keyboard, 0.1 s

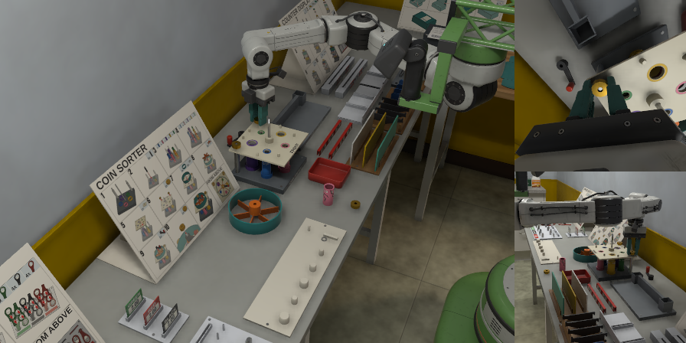R -6 972 1494, 0 100 0, 73 0 -69, 25. Base. Camera 1098, -1 62 78, 100 1 0

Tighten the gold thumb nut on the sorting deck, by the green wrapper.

> e3 z15
